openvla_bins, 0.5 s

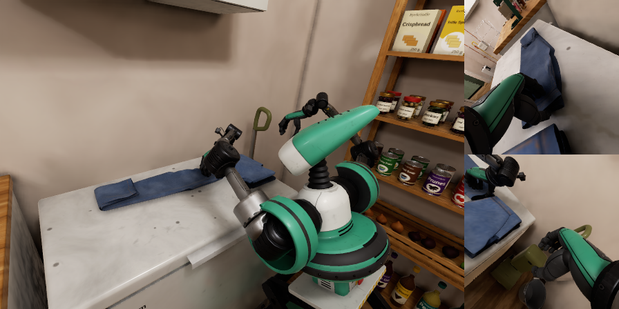R 275 -100 1127, -12 87 47, -80 -37 47, 46, tips 14 16 124, 21 77 126, 4 78 126, -12 78 122, -27 80 109. L -109 81 1084, -13 91 39, 79 -14 60, 34, tips 15 -22 125, 21 -70 126, 4 -71 125, -13 -69 122, -28 -70 109. Base. Camera 1420, 8 -90 -44

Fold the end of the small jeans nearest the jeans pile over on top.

128 128 128 128 128 128 122 128 128 128 128 128 128 128 128 128 128 128 128 128 128 128 124 129 125 128 128 128 42 128 123 128 128 135 128 128 134 128 128 135 128 128 134 128 128 128 128
